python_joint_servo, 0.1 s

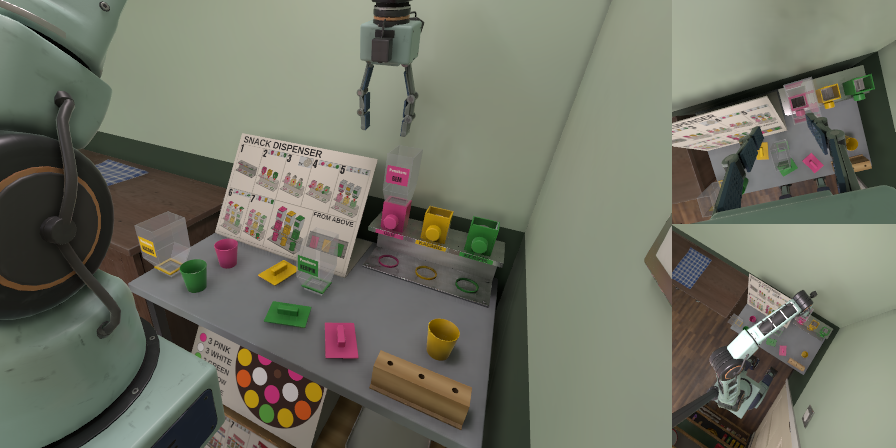R joints -16 36 -36 71 25 68 -19, 654 -49 367, 21 1 -98, -1 -100 -1, 76. Torso joints 388. Base. Camera -32 -270 506, 80 37 -48, 45 -89 5
arm.servo_j([-0.286, 0.632, -0.630, 1.243, 0.439, 1.184, -0.333])
arm.gripper.move(0.076)
torso.move(0.388)
base.move(0.000, 0.000, 0.000)

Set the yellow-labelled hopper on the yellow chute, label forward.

arm.servo_j([-0.425, 0.528, -0.644, 1.427, 0.388, 1.085, -0.262])
